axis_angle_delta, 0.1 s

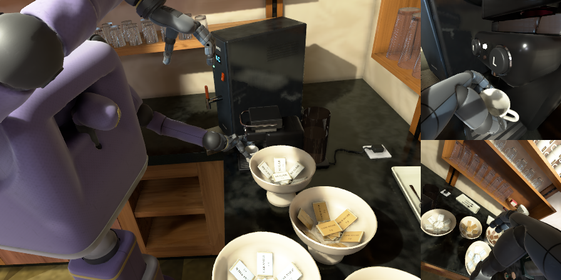R 408 71 1518, 0 0 -100, 100 0 0, 83, tips 17 -11 104, 26 92 107, 7 92 107. L 470 481 968, 68 0 -73, 0 -100 0, 51, tips 17 -6 105, 26 -73 106, 7 -73 106. Camera 626 -542 1728, -25 80 -55, 97 23 -11

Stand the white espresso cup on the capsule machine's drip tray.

right position: 0.0 0.0 0.0; rotation: 0.14 0.86 -0.49 0.1
left position: 0.0 -0.1 -0.2; gripper: 3.7; thumb: 0.2 -1.8 -0.2; index: 0.0 1.3 -0.2; middle: 0.0 0.7 -0.1
